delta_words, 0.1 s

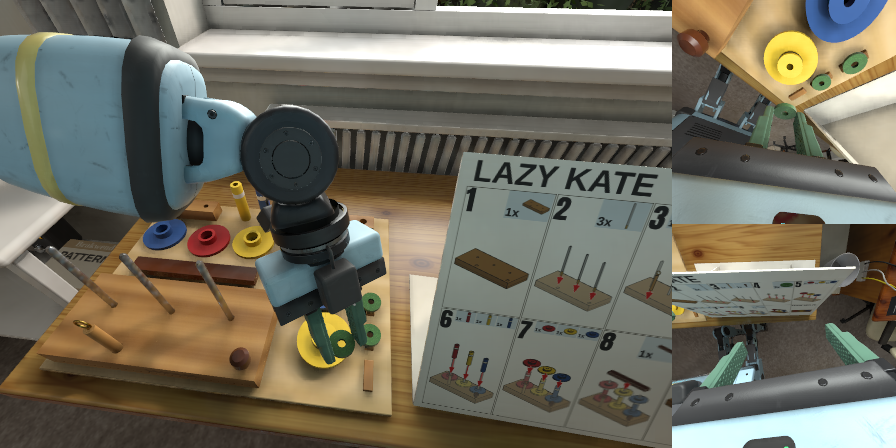R 410 66 99, 0 100 0, 100 0 5, 110. L 7 314 124, 21 91 -36, 88 -1 48, 29. Base. Head -3 46. Camera 409, 0 72 69, 100 0 0

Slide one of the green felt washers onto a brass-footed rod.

R right 0 L left 37 up 33 away 12 cw 4 close 5 B500500500
